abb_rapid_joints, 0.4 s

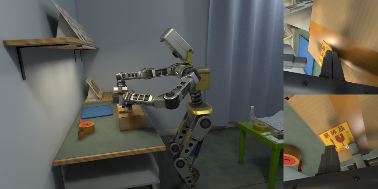R joints 86 -6 -78 42 91 -78 141, 563 98 164, 4 37 -93, -100 10 0, 0. L joints 59 51 -63 86 115 -59 -152, 512 145 127, 13 -78 -61, -10 60 -79, 0. Torso joints 406. Base. Camera 380 1483 556, 2 -97 -23, -100 0 -6
T_ROB_R: MoveAbsJ [85.5,-5.5,-78.3,42.0,91.5,-77.6,141.1], vmax, fine, tool0;
T_ROB_R: g_MoveTo 0.0;
T_ROB_L: MoveAbsJ [58.8,50.6,-63.3,86.4,115.0,-59.0,-151.9], vmax, fine, tool0;
T_ROB_L: g_MoveTo 0.0;
Set_torso [405.7];
Set_base [0.0,0.0,0.0];

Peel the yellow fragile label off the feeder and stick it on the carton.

T_ROB_R: MoveAbsJ [83.0,-5.3,-80.2,41.7,91.6,-74.5,140.0], vmax, fine, tool0;
T_ROB_L: MoveAbsJ [59.9,50.8,-65.1,86.4,115.6,-58.4,-152.0], vmax, fine, tool0;
Set_torso [407.4];
Set_base [-0.1,0.0,0.0];
